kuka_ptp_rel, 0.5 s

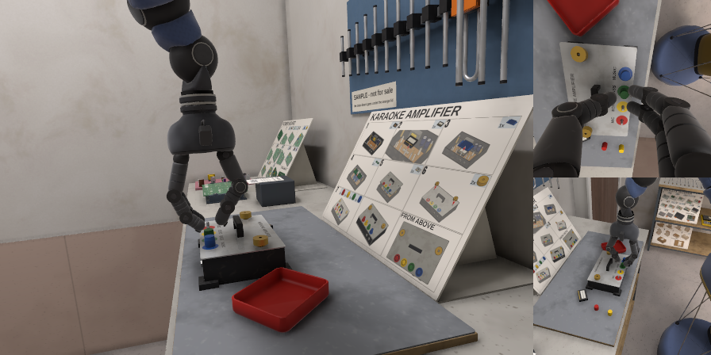R joints 138 26 -121 127 -58 29 23, 578 -67 103, 0 1 -100, -96 26 0, 17, tips 0 -21 176, 15 19 178, -15 19 178. Torso joints 450. Base. Camera 419 -614 252, 45 88 -16, 88 -46 -7

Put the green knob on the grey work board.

PTP_REL {A1 -1.31, A2 -0.29, A3 -0.54, A4 0.59, A5 0.59, A6 -2.14, A7 0.56}
GRIP(6.3)
SET_thumb({thumb_x 0.0, thumb_y 5.5, thumb_z -0.4})
SET_index({index_x 0.0, index_y -6.6, index_z 0.0})
SET_middle({middle_x 0.0, middle_y -6.6, middle_z 0.0})
SET_torso({t1 0.8})
